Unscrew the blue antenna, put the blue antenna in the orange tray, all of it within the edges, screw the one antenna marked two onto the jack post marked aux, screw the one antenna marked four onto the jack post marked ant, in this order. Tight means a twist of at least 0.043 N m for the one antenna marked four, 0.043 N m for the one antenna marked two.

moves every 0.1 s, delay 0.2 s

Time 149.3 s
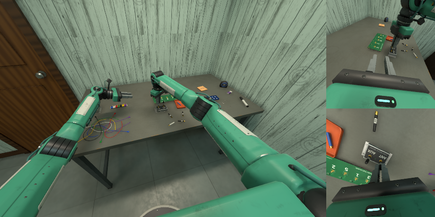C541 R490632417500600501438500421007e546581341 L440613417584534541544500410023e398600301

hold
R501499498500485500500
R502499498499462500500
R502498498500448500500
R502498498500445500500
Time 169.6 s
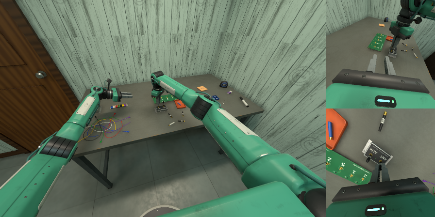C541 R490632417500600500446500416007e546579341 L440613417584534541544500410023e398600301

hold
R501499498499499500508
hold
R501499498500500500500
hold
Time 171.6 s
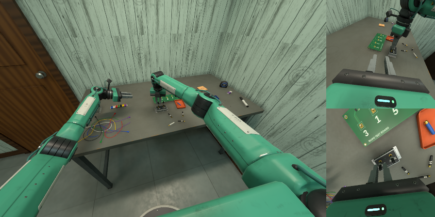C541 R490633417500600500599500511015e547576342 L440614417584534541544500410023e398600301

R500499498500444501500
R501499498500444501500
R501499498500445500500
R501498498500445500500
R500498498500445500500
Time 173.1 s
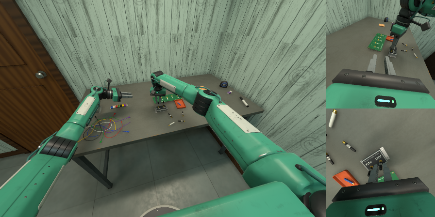C541 R490632417500600500400500503015e547573343 L440613417584534541544500410023e398600301

hold
R501499498500500500485
hold
hold
hold
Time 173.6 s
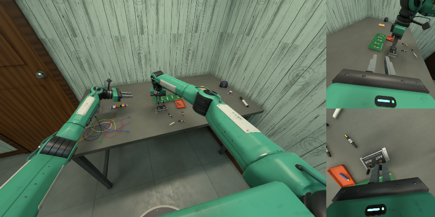C541 R490632417500600500400500495007e547573343 L440613417584534541544500410023e398600301

hold
R501499499500514500500
R501499499500536500500
R501499498501550500500
R501499498501554500500
R501499499500554500500
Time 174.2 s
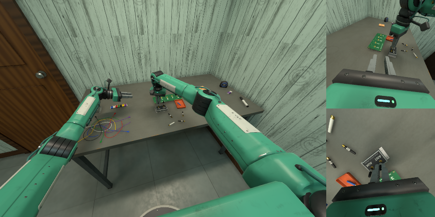C541 R490632417500600499404501530007e547573343 L441613417584534541544500410023e398600301

R501499499500554500500
R501499498501554500500
R501499498501554500500
R502499498500554500500e492506499
R501499498500554500500
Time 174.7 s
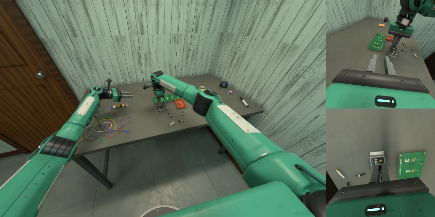C541 R490632417500600500485500599007e548574342 L440613417584534541544500410023e398600301

R501499498500554500500
R501499498500554500500
R501499498500554500500
R501499498500554500500
R501499498500554500500
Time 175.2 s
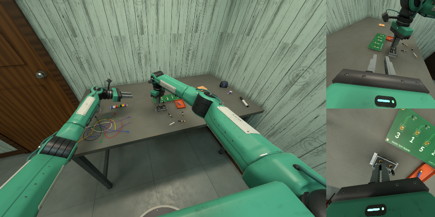C541 R490632417500600500576500565007e547576342 L440613417584534541544500410023e398600301

R501499498500554500500
R501499498500554500500
R501499498500554500500
R501499498500553500500
R501499498500553500500
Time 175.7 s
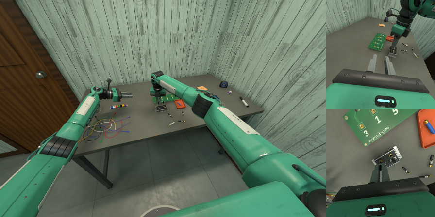C541 R490632417500600500595500469007e547577342 L440613417584534541544500410023e398600301

R501499498500550500500
R501499498499544500500
R501499498499537500500
R501499498500531500500
R501499498500525500500
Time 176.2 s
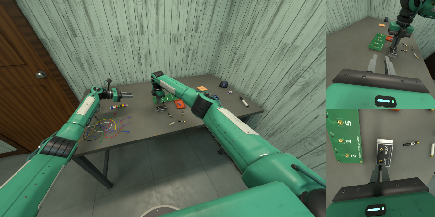C541 R490632417500600500538500408007e546578342 L440613417584534541544500410023e398600301

R502499498500521500500e491505499
R501499498500517500500
R501499498500513500500
R501499498500508500500
hold
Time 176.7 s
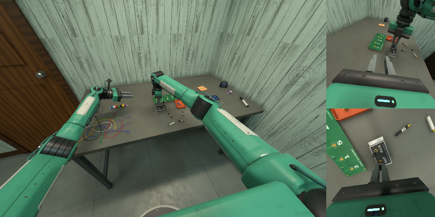C541 R490632417500600500502500400007e546579341 L440613417584534541544500410023e398600301

hold
R501499498500510500500
R501499498500519500500
R501499498500520500500
R501499498500516500500
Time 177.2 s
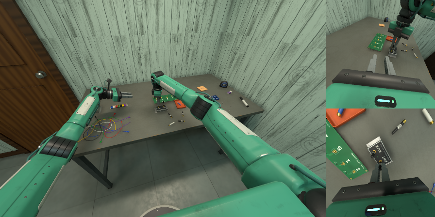C541 R490632417500600500489500401007e546580341 L440613417584534541544500410023e398600301

R501499498500510500500
hold
hold
R501499498500500500513
hold
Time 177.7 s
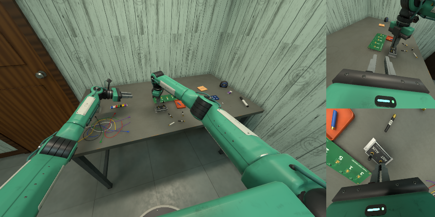C541 R490632417500600500470500405007e546580341 L440613417584534541544500410023e398600301

hold
R500499499
R500497499
R501488498500498500500
R502477496500494500504
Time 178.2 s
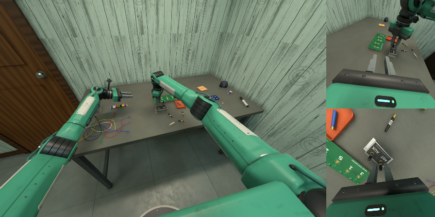C541 R490632417500600500470500405020e546580341 L440613417584534541544500410023e398600301

R504464492500489500500
R505458487500485500529
R507460484500483500500
R507467482500482500500
R508474481500482500500
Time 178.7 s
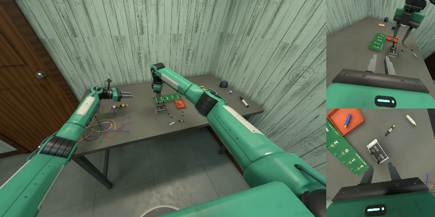C541 R492615413500600500491500400050e554574343 L440613417584534541544500410023e398600301

R508479481499482500500
R508483482499482500500
R506485483500483500500e513493501
R505490486500485500500e513488501
R504494490499488500500
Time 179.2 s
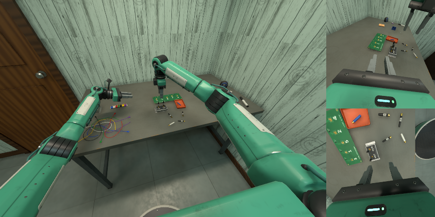C541 R496605404500600500522500402050e562573343 L440613417584534541544500410023e398600301

R502496494499492500500
R501498497500495500500
hold
R501499499500499500500
hold
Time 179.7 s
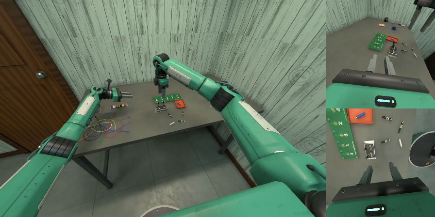C541 R497602401500600500538500408050e568569343 L440613417584534541544500410023e398600301

hold
hold
hold
hold
hold
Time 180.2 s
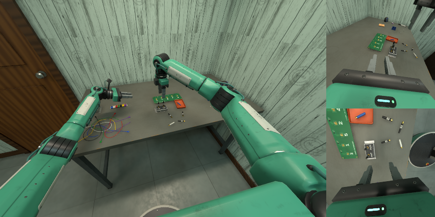C541 R497602401500600500539500408050e568569343 L440613417584534541544500410023e398600301

hold
hold
hold
